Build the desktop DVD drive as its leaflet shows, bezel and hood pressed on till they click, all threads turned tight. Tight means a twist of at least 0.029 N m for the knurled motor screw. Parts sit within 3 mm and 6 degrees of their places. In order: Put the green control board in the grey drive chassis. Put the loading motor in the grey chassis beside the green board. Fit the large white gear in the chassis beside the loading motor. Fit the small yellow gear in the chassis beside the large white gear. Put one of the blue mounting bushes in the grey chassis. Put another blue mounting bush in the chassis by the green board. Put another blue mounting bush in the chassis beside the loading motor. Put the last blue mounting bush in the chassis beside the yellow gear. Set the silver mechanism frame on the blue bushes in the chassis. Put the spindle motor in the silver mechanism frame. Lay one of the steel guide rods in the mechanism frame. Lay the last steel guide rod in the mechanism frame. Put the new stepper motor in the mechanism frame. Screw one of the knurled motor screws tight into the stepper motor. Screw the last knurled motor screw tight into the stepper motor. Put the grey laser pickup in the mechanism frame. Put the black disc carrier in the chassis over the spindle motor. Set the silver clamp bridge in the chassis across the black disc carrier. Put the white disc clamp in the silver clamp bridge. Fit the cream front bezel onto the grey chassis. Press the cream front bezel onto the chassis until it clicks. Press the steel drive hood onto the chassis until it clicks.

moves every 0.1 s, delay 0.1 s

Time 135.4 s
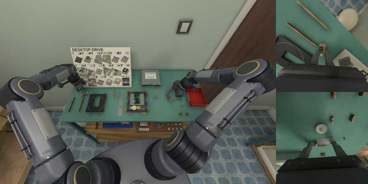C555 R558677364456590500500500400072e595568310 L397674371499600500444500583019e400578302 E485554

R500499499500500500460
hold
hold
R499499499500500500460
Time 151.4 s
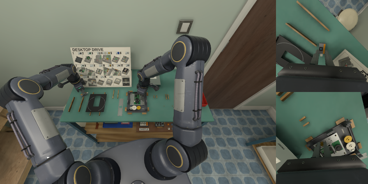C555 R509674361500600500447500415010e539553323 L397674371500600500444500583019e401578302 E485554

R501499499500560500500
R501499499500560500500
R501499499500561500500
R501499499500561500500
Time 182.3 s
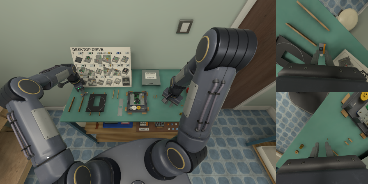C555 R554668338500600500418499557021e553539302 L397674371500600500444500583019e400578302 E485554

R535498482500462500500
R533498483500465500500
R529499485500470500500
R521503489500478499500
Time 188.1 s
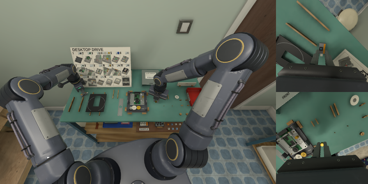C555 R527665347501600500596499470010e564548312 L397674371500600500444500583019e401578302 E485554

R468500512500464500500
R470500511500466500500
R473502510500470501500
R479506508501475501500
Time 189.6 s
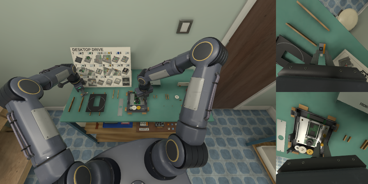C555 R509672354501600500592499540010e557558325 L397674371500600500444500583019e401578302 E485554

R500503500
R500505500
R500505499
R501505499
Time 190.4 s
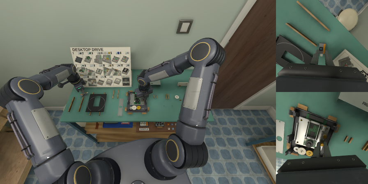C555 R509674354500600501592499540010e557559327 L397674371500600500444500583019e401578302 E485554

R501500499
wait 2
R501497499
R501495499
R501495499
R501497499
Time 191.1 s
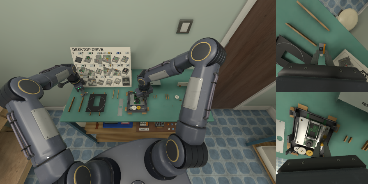C555 R509673354500600500592499540010e557559326 L397674371500600500444500583019e401578302 E485554

hold
R501498499
hold
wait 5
R501500499501500501500
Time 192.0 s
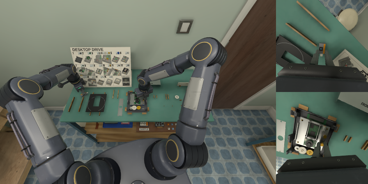C555 R509672354500600500592499540010e557559326 L397674371500600500444500583019e401578302 E485554

R501502499
R501504499501500500500
R501504499
hold
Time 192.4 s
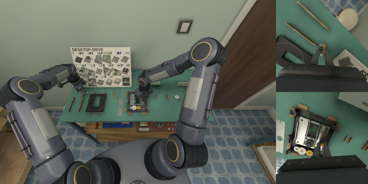C555 R509674354500600502592500540010e557559326 L397674371500600500444500583019e401578302 E485554

R500499499
hold
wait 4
R501500499500524500500
R501500499500549501500
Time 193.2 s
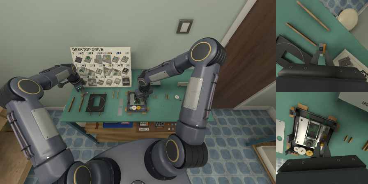C555 R509674354500600501596500529010e556558326 L397674371500600500444500583019e401578302 E485554

R501499499500560501500
R500499499500560501500
R500499499500562501500
R500499500500562501500
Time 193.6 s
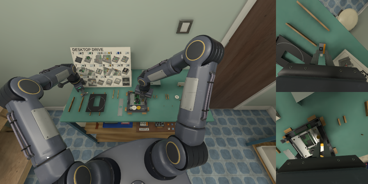C555 R509674354500600501589501455010e551555324 L397674371500600500444500583019e401578302 E485554

R500499500500562501500
R500499500500561501500
R500499499501561501500
R501499499501562501500
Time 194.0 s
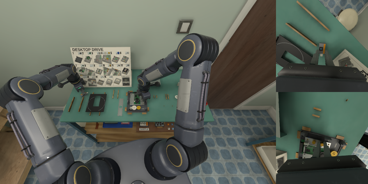C555 R509674354500600501511501401010e542551321 L397674371500600500444500583019e401578302 E485554

R501499499500562501500
R501500500500561501500
R500500500500561501500
R500499500500561501500
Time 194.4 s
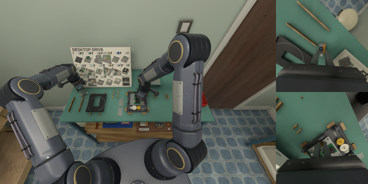C555 R509674354500600501430501429010e533549318 L397674371500600500444500583019e401578302 E485554

R500499500501560501500
R500499500501562501500
R501499500501563501500
R501499500500563501500
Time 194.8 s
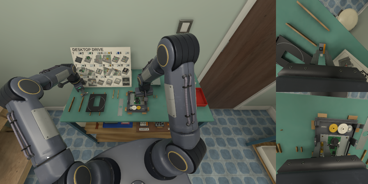C555 R509674354500600502400500508010e524548314 L397674371500600500444500583019e401578302 E485554

R501499500500561501500
R501499500500561501500e473503491
R501499500501562501500
R501499500501561501500
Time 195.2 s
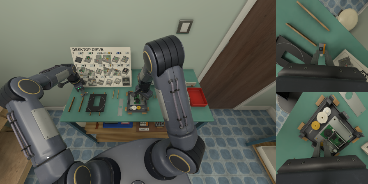C555 R509674354500600501444499583010e513549311 L397674371500600500444500583019e401578302 E485554

R501499500501560501500
R501499500501562501500
R501499500501562501500
R501499500501562501500
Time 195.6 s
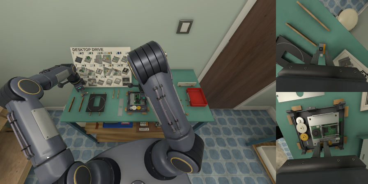C555 R509674354500600501528499596010e503552307 L397674371500600500444500583019e401578302 E485554

R501499499500561501500
R501500499500557501500
R501500499500536501500
R501500499500514500500
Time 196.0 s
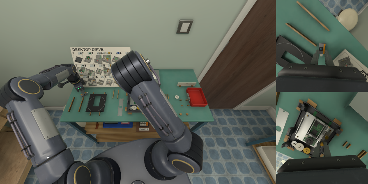C555 R509674354499600502586500551010e494556304 L397674371500600500444500583019e401578302 E485554

R501499499
R501499499500500500500
R501499499500500500510
R501499499500500500506
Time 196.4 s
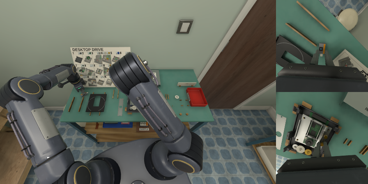C555 R509674354500600502587500550010e493556303 L397674371500600500444500583019e401578302 E485554

hold
hold
hold
hold
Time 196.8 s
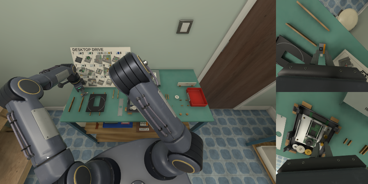C555 R509674354500600502587499550016e493556303 L397674371500600500444500583019e401578302 E485554

hold
R501495499499500500500
R501490499499496500500
R501491499499477500500
R501496499499456499500
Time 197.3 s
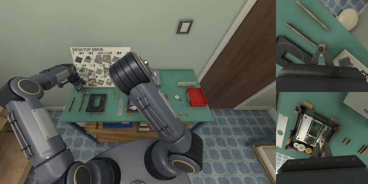C555 R509671354500600500580500560016e495554303 L397674371500600500444500583019e401578302 E485554

R501500500500443499500
R501500499500442500500
R501499499500441501500
R501499499500440500500
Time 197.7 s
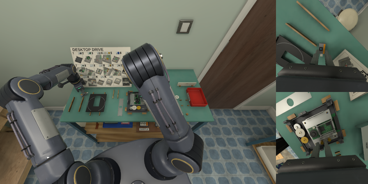C555 R509671354500600500522500598016e502551305 L397674371500600500444500583019e401578302 E485554

R501499499500440500500
R501500499500441500500
R501499500500441500500
R500499499500442500500
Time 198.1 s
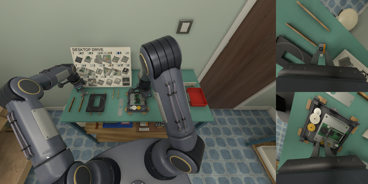C555 R509671354500600500432500573016e516547310 L397674371500600500444500583019e401578302 E485554

R500499499500442500500
R501500499500441500500
R501500499500442499500
R500499499500442499500
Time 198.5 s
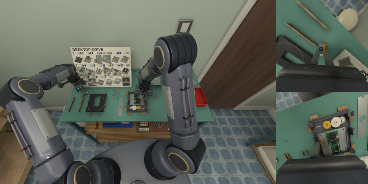C555 R509671354500600500400500497016e526547313 L397674371500600500444500583019e401578302 E485554

R500499499499442500500
R501499500499441500500
R501500499500441500500
R500500499500440500500
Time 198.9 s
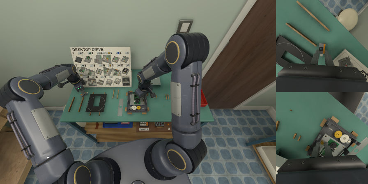C555 R509671354500600500428500431016e532548316 L397674371500600500444500583019e401578302 E485554

R500500499500442500500e516505507
R501499500500441500500
R501499499500440500500
R501499499500441500500
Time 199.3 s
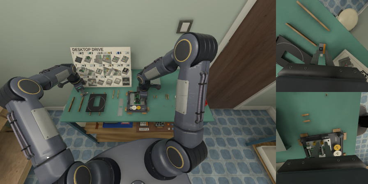C555 R509671354500600500515500401016e542550319 L397674371500600500444500583019e401578302 E485554

R500500499500442500500
R500500499500440500500
R500500499500440500500
R500500499500440500500
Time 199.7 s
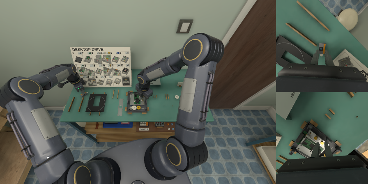C555 R509671354500600500584500446016e550553322 L397674371500600500444500583019e401578302 E485554

R501499499500442500500
R501499499500441500500
R501499499500442500500
R500501499499444500500
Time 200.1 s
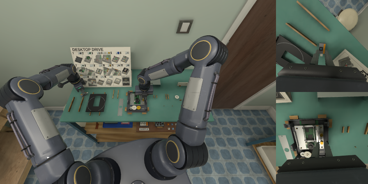C555 R509671354500600500599500516016e555556324 L397674371500600500444500583019e401578302 E485554

R500505499499465500500
R500509499500486500500
R500507499
hold
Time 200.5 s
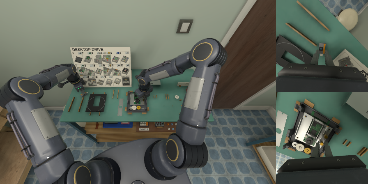C555 R509674354501600500583500555016e558560327 L397674371500600500444500583019e401578302 E485554

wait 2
R500499499500500501484
hold
R500499499500500500500
hold
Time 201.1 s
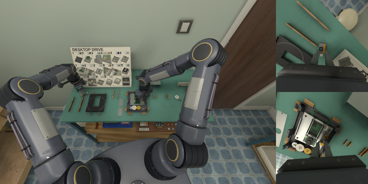C555 R509674354500600500584500555016e558560327 L397674371500600500444500583019e401578302 E485554

hold
hold
R501500499500513500500
R501500499500535500500
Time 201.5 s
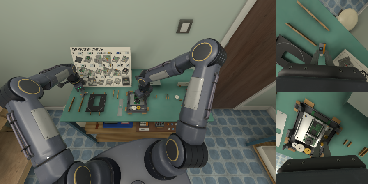C555 R509674354500600500584500555010e558560327 L397674371500600500444500583019e401578302 E485554

R501500499500552500500
R500500499500558500500
R501500499500559500500
R501500500500560499500
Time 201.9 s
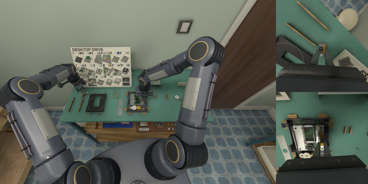C555 R509674354500600500600500495010e554557325 L397674371500600500444500583019e401578302 E485554

R501500500500559499500
R501500499500558499500
R501500499501560500500e478491493
R501499499501559500500
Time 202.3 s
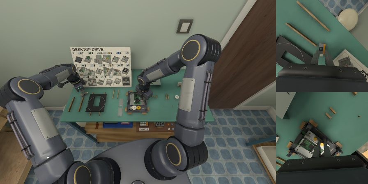C555 R509674354500600500553500415010e544552322 L397674371500600500444500583019e401578302 E485554

R501499499500559500500
R501499499499559500500
R501499499500559500500
R501499499500559499500
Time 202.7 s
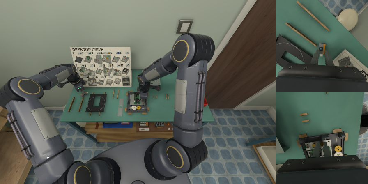C555 R509674354499600500482500402010e539550320 L397674371500600500444500583019e401578302 E485554

R501499499500558499500
R501499499500559500500
R501499499500558500500
R501499499500560500500
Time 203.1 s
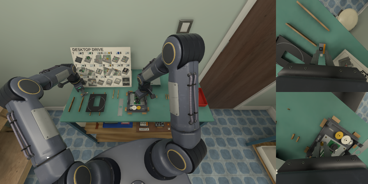C555 R509674354500600500415500448010e530549317 L397674371500600500444500583019e401578302 E485554

R501499499500559500500
R501499500500558500500
R501499500500559500500
R501499500500559500500e472504490
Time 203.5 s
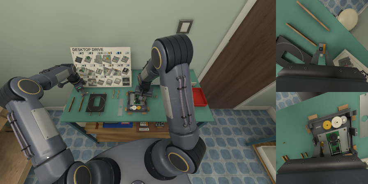C555 R509674354500600500405500530010e521549314 L397674371500600500444500583019e401578302 E485554

R501499499501559499500
R501499499501558499500
R501499499500559500500
R500500499500559500500
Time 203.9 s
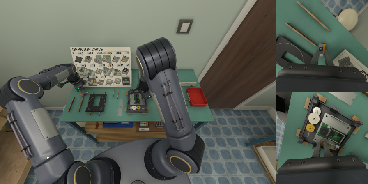C555 R509673354500600500470500595010e507551309 L397673371500600500444500583019e401578302 E485554

R500500499500558500500
R500500499500556500500
R501500500500535500500
hold
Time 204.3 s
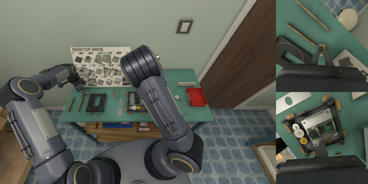C555 R509673354500600500539500592000e500553306 L397674371500600500444500583019e401578302 E485554

hold
R501499499500500500516
hold
hold
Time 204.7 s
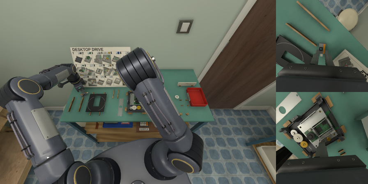C555 R509673354500600499551500586000e498554305 L397674371500600500444500583019e401578302 E485554

hold
hold
R501496499
R501492499501499500500
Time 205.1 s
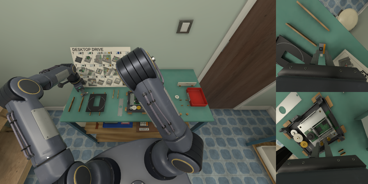C555 R509673354500600499550500586016e498554305 L397674371500600500444500583019e401578302 E485554

R500492499501486501500
R500496499500469500500
R501499500500459500500
R501499500500456500500
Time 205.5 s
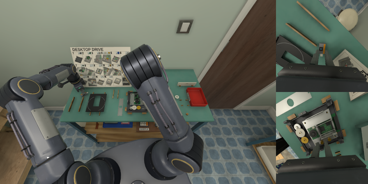C555 R509671354500600500525500597016e501551305 L397673371500600500444500583019e401578302 E485554

R501499499500456500500
R501500499500458500500
R501505499500471500500
R501511499
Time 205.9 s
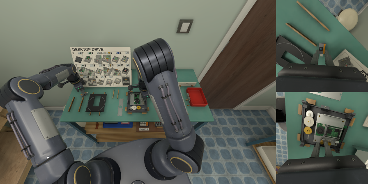C555 R509671354500600500465500594016e509549307 L397673371500600500444500583019e401578302 E485554

R500509499
R500504499
hold
hold
R501500500500500500484
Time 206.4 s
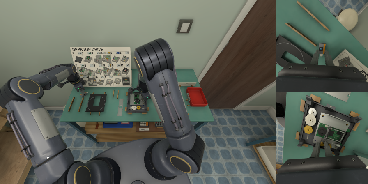C555 R509674354500600500460500592016e510550310 L397673371500600500444500583019e401578302 E485554

hold
hold
hold
hold
